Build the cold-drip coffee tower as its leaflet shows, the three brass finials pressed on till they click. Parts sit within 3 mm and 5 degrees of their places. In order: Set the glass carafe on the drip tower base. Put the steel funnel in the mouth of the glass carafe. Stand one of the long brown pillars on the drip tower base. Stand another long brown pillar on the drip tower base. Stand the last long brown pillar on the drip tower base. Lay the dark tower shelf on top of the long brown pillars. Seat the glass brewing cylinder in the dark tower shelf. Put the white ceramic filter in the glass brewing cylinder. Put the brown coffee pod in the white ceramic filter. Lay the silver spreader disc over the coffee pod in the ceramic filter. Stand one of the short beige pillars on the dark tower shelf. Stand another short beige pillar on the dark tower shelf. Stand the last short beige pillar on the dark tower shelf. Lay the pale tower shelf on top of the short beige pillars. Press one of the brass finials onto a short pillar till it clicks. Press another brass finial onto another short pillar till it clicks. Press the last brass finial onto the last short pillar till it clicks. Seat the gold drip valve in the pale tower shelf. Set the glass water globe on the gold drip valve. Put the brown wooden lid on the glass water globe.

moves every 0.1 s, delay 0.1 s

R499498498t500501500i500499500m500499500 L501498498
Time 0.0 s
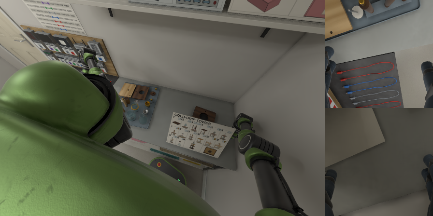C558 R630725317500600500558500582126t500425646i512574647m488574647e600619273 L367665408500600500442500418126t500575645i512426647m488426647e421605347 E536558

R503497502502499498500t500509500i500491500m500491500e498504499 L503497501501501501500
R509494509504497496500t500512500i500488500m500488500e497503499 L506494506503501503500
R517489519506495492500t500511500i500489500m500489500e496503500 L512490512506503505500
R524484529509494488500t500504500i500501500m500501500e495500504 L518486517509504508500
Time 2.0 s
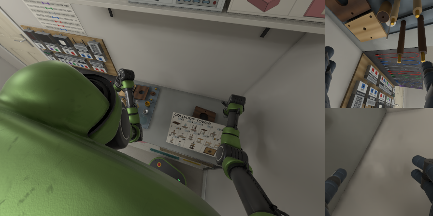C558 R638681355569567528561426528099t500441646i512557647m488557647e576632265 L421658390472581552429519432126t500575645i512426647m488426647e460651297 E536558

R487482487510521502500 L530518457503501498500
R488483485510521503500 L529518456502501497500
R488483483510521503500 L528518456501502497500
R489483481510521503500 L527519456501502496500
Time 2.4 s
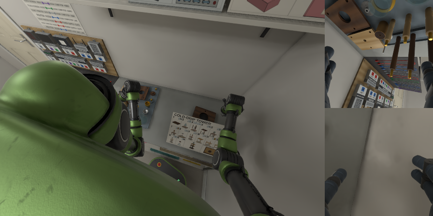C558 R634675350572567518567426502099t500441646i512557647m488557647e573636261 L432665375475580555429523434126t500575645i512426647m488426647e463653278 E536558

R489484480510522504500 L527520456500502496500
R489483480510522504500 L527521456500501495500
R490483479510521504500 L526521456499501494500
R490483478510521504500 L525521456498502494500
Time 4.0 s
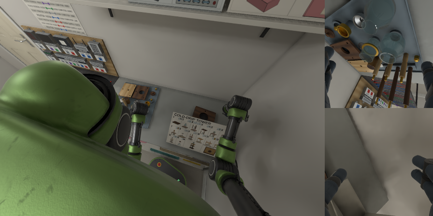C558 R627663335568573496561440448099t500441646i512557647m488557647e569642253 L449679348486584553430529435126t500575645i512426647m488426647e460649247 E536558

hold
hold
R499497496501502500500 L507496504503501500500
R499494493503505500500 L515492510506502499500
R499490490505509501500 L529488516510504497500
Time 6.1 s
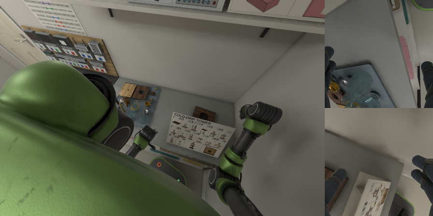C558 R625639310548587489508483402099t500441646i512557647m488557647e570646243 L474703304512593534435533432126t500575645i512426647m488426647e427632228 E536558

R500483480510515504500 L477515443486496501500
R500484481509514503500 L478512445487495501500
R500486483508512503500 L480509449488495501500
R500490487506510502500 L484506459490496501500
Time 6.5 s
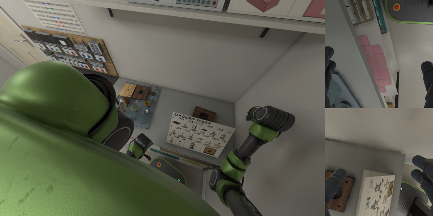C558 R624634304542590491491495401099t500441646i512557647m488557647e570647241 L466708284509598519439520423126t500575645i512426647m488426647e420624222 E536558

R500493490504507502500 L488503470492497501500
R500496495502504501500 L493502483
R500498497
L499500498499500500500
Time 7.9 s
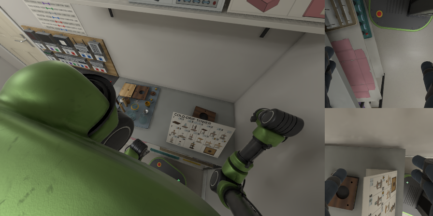C558 R624631301540591492483499401099t500441646i512557647m488557647e571647241 L462710274507599510441512420126t500575645i512426647m488426647e421621218 E536558

hold
hold
B500502502
B500507509
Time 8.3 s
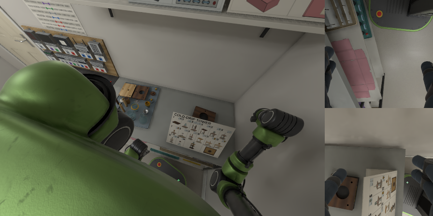C558 R624631301540591492483499401099t500441646i512557647m488557647e570647241 L462710274507599510441513420126t500575645i512426647m488426647e420621218 E536558

B500514519
B499521530
B498529540
R496498502 B498536549
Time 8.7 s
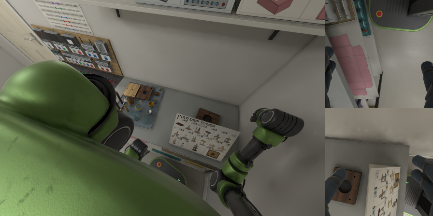C559 R614634304540592494486499401099t500441646i512557647m488557647e559649245 L452712273507599510444512418126t500575645i512426647m488426647e410623215 E536558

B497542557
B496546565
B496551571
B496554576
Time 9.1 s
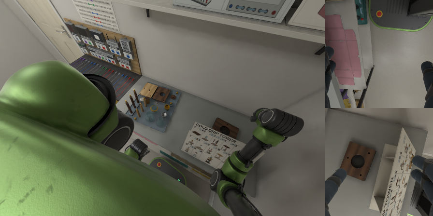C558 R614635317540592495490499401099t500441646i512557647m488557647e561650257 L453713279506599511447512416126t500575645i512426647m488426647e413624220 E536558

B495557579
B494559582
B494560583
B495559583
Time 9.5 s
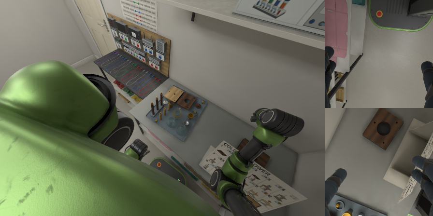C558 R615631314540592495490499401099t500441646i512557647m488557647e562646254 L455709276506599511447512416126t500575645i512426647m488426647e415620216 E536558

B495558580
B495556577
B495552573
B496548568
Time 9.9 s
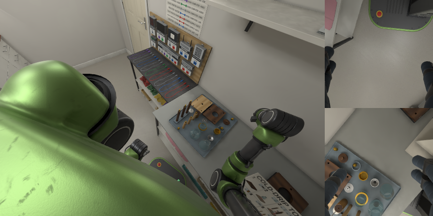C559 R611636313540591495489499401099t500441646i512557647m488557647e559651253 L451715277507599510446512417126t500575645i512426647m488426647e411625217 E536558

B497543560
B498538552
B498531544
B499525534
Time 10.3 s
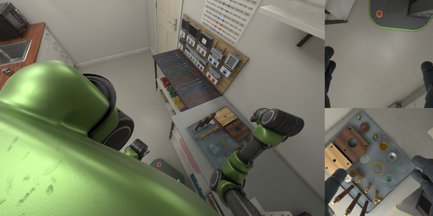C557 R620628312540591494487499401099t500441646i512557647m488557647e568643251 L459707278507599510445513417126t500575645i512426647m488426647e419617219 E536558

B500517524
B500510513
hold
hold
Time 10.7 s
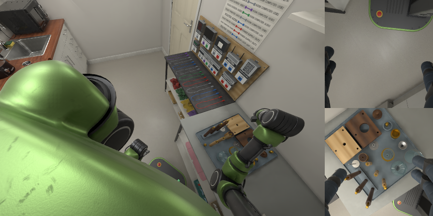C558 R623636300540591492483499401099t500441646i512557647m488557647e570651240 L461715273508599510442513420126t500575645i512426647m488426647e420626217 E536558

hold
hold
hold
hold
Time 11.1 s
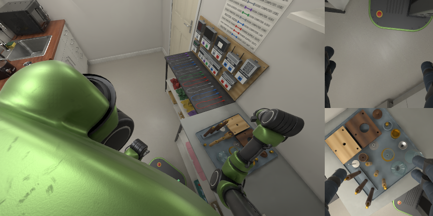C558 R627635300540591493483499401099t500441646i512557647m488557647e573650240 L465713273507599510442513420126t500575645i512426647m488426647e423624217 E536558

R499501500 L499502500
R500506499e500507500 L500506499e500507500
R500515499e500515500 L500514499e500515500
R500524499e499523499 L500523499e499523501
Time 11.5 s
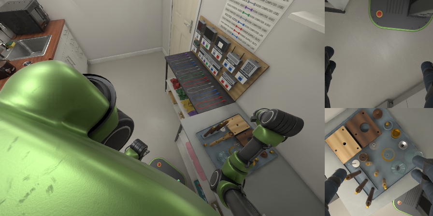C558 R624637300540591492483499401099t500441646i512557647m488557647e570653240 L461716274507599510441513420126t500575645i512426647m488426647e420628217 E536558

R500530499e498527496 L500530500e501527501
R500530499e498527496 L500531500e501527501
R500527499e499526498 L500528500e501526501
R499523500e500525501 L499524499e500524500
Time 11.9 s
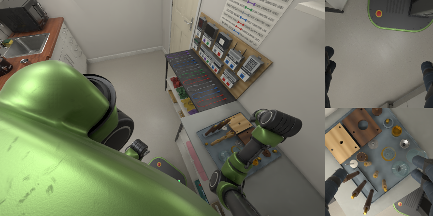C558 R624637297540591492483499402099t500441646i512557647m488557647e569652236 L462715271507599510441513420126t500575645i512426647m488426647e421626215 E536558

R499524500e500525501 L500524499e500525500
R499524500e500525501 L499525499e500525500
R500524499e500525500 L500525499e500525500
R500520499e502524503 L500521500e499524499
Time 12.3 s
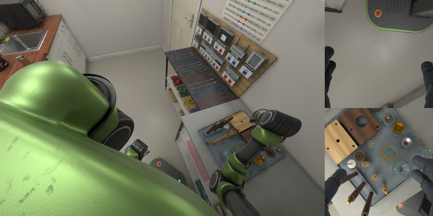C558 R624640305540591492483499401099t500441646i512557647m488557647e570655243 L462718278507599510442513420126t500575645i512426647m488426647e421629222 E536558

R500513499e503519505 L500513500e499518498
hold
hold
hold
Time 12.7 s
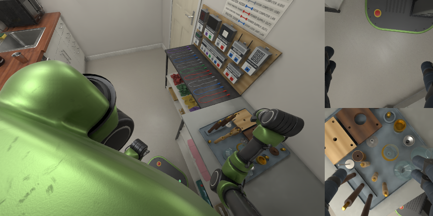C558 R623633300540591493483499401099t500441646i512557647m488557647e570649240 L461712273507599510442513420126t500575645i512426647m488426647e420623216 E536558

hold
hold
E492498
E472494
E443488
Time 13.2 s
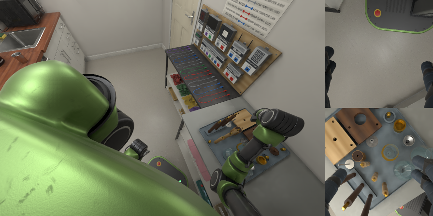C558 R623633300540591493484499401099t500441646i512557647m488557647e570648240 L461711273507599510442513420126t500575645i512426647m488426647e420623216 E535558

E411481
E381475
L500500499 E358470
E344467
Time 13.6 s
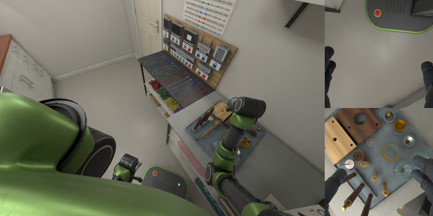C555 R602635328540591503509499400099t500441646i512557647m488557647e566650256 L452713261505599512464513408126t500575645i512426647m488426647e426625196 E513553

E339466
E345467
E360470
E384475
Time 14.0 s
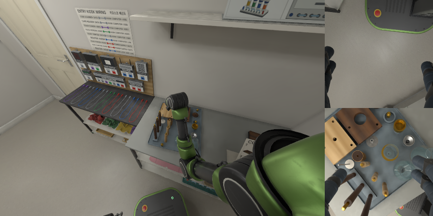C547 R524641374531591527567499425099t500441646i512557647m488557647e538656295 L444719230497599512526513404126t500575645i512426647m488426647e462630163 E475545

E414482
E448490
hold
hold
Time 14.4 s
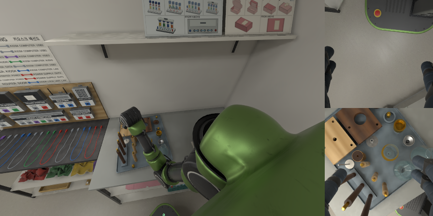C541 R456640362515591538594499466099t500441646i512557647m488557647e506655298 L453718198491599509568513428126t500575645i512426647m488426647e501629146 E454541

hold
hold
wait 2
R510504499498501501500t500503500i500496500m500496500
R520509498496502502500t500511500i500488500m500488500
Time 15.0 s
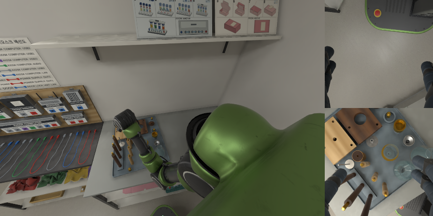C541 R453640359513591538595499470099t500441646i512557647m488557647e505656298 L457718195491599509572513431126t500575645i512426647m488426647e507630146 E453541

R536516496492504503500
R546520495490504503500t500511500i500488500m500488500
R554524494488505504500t500511500i500488500m500488500
R558526494487506505500t500511500i500489500m500489500
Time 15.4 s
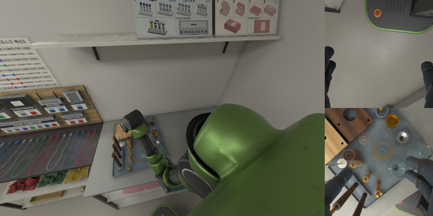C541 R461646358511595529594500467075t500453646i512545647m488545647e513659295 L455718195491599509572513432126t500575645i512426647m488426647e506629146 E453541

R560527494487506505500t500502500i500498500m500498500
R560528494487506505500t500512498i500491499m500491499
R557529494488506505500t500501500i500499500m500499500
R552531495488506505500t500511498i500491499m500491499
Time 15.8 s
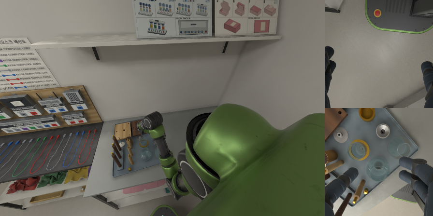C541 R486656355506599513591500460056t500463645i512536646m488536646e528662285 L457718195491599509572513431126t500575645i512426647m488426647e507630146 E453541

R541537496490505504500t500499500i500500501m500500501
R529541497492504503500
R515538498495502502500t500497501i500503500m500503500
R506530499
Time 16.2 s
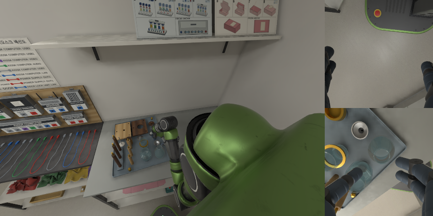C541 R499669354501600501589500454052t500465645i512534647m488534647e532662276 L457718195491599509572513431126t500575645i512426647m488426647e507630146 E453541

R501518500
R500508500
hold
hold
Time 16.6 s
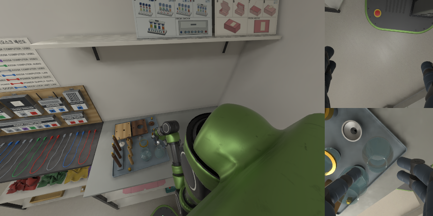C541 R500675354500600500589500454054t500464646i512535646m488535646e533662273 L457718195491599509572513431126t500575645i512426647m488426647e507630146 E453541

hold
R497507498
R495515497
R495521497
R496522498
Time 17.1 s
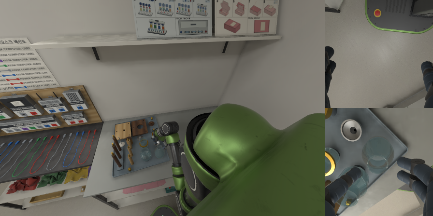C541 R499678353500600500589500454054t500464646i512535646m488535646e533662270 L457718195491599509572513431126t500575645i512426647m488426647e507630146 E453541

R498521499
R499517500
R500510500
hold
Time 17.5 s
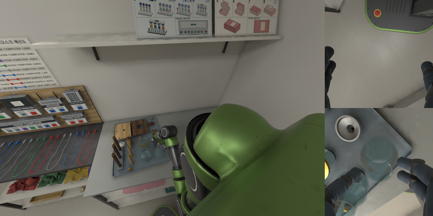C541 R498685353500600500589500454054t500464646i512535646m488535646e534662268 L457718195491599509572513431126t500575645i512426647m488426647e507630146 E453541

hold
Rt500504500i500496500m500496500
Rt500512500i500488500m500488500
Rt500512500
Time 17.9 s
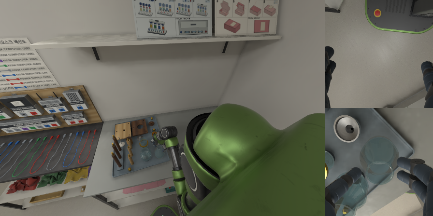C541 R498686353500600500589500454048t500467646i512532646m488532646e534662267 L457719195491599509572513431126t500575645i512426647m488426647e507630146 E453541

Rt500511500i500488500m500488500
Rt500503499i500498500m500498500
Rt500507497i500495498m500496498
Rt500513495i500491497m500492497
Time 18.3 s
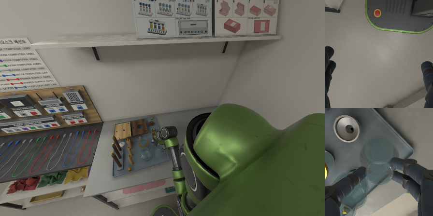C541 R498686353500600500589500454034t500474645i512526647m488525647e534662267 L457719195491599509572513431126t500575645i512426647m488426647e507630146 E453541

Rt500515495i500489497m500490497
Ri500488497m500489497
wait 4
R499499500
hold
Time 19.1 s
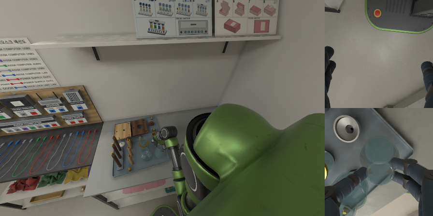C541 R498686353500600500589500454032t500476645i512525646m488525646e534662267 L457718195491599509572513431126t500575645i512426647m488426647e507630146 E453541

hold
hold
R500489500
R501477501
R505462505500502500500
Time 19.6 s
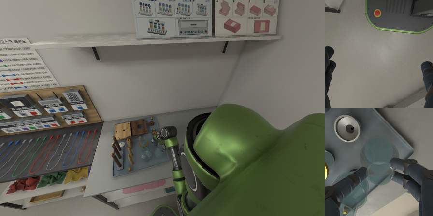C541 R498684353500600500589500454032t500476645i512525646m488525646e534662269 L457718195491599509572513431126t500575645i512426647m488426647e507630146 E453541

R510454511500505500500
R520456521500508500500
R529464531500510500500
R538478539500512499500
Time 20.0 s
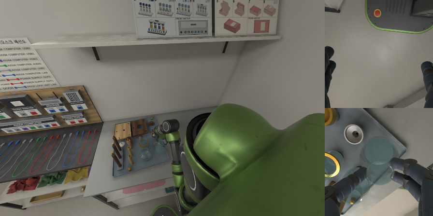C541 R503670358500600500586500449032t500476645i512525646m488524646e531662281 L457719195491599509572513431126t500575645i512426647m488426647e507630146 E453541

R542489543499513499500
R545496545499513499500
R546499547500513499500
R547499547501513499500
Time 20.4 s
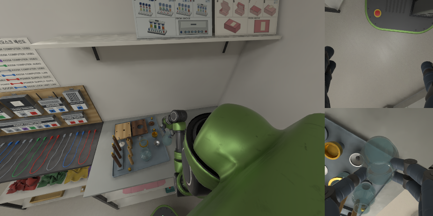C541 R518666373500600499577499436032t500476645i512525646m488524646e532660294 L457718195491599509572513431126t500575645i512426647m488426647e507630146 E453541

R548500546501514499500
R549500544500514499500
R550500543500513499500
R552499541500513499500
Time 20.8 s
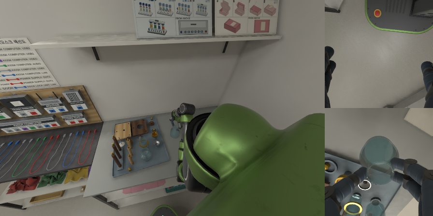C541 R535666389500600498565499424032t500476645i512525646m488524646e537657307 L457718195491599509572513431126t500575645i512426647m488426647e507630146 E453541

R553499539501513499500
R555499536501514499500
R557499534501514499500
R558499531501514499500
